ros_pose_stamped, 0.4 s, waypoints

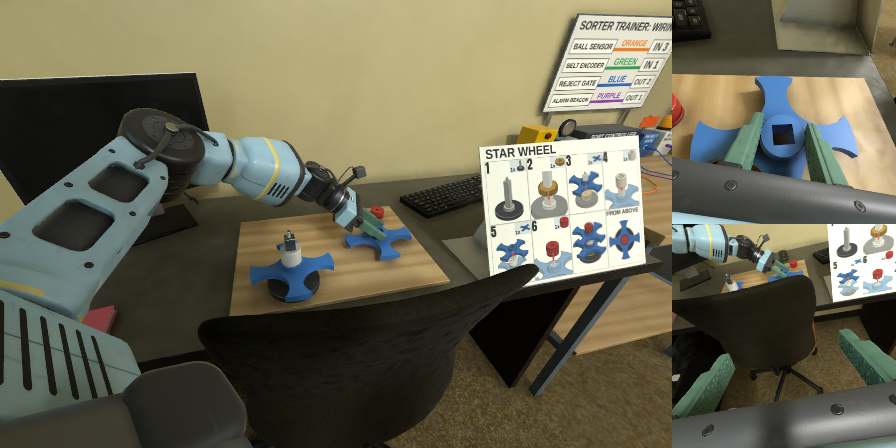R 405 -132 276, 43 79 -44, 88 -47 1, 110. L 708 386 53, 54 -58 -61, -74 -68 -2, 43. Base. Head 44 32. Camera 224 63 429, 61 59 -53, 70 -71 0
right_pose: {position: {x: 0.4052, y: -0.1324, z: 0.2758}, orientation: {x: -0.728, y: -0.437, z: -0.455, w: 0.269}}
right_gripper: {position: 0.1100}
left_pose: {position: {x: 0.7081, y: 0.3863, z: 0.0527}, orientation: {x: 0.820, y: -0.365, z: 0.407, w: 0.170}}
left_gripper: {position: 0.0426}
base: {forward: 0.0000, left: 0.0000, turn_left: 0.000}
head: {pan: 0.774, tilt: 0.561}

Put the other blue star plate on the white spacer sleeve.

right_pose: {position: {x: 0.4048, y: -0.1326, z: 0.2760}, orientation: {x: -0.728, y: -0.437, z: -0.455, w: 0.269}}
left_pose: {position: {x: 0.6272, y: 0.4302, z: 0.1832}, orientation: {x: 0.823, y: -0.357, z: 0.411, w: 0.165}}
left_gripper: {position: 0.0326}
base: {forward: -0.0001, left: 0.0000, turn_left: 0.000}
